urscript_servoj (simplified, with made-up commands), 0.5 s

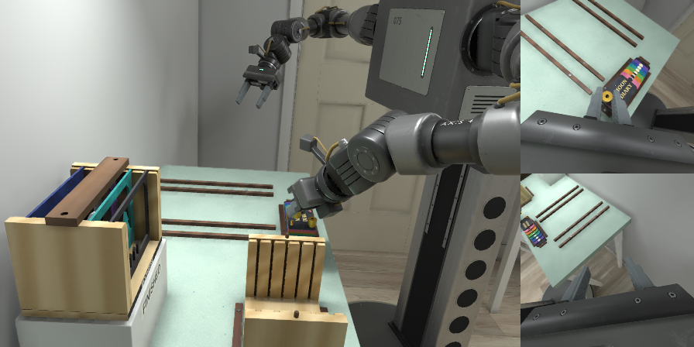R joints 105 93 -115 134 -39 -2 -99, 415 -366 167, 50 50 -71, 71 -71 1, 63. L joints 76 61 -105 129 -26 -11 -111, 415 176 74, 22 -67 -71, -95 -31 0, 17. Torso joints 704. Camera 662 876 441, -22 -90 -37, -98 21 6
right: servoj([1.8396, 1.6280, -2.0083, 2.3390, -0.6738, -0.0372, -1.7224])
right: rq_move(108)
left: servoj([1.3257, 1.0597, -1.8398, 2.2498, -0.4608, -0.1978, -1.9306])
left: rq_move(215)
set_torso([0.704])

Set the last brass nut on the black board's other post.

right: servoj([1.8381, 1.6275, -2.0102, 2.3374, -0.6711, -0.0373, -1.7247])
left: servoj([1.3059, 1.0136, -1.8599, 2.2203, -0.4272, -0.2229, -1.9415])
left: rq_move(231)
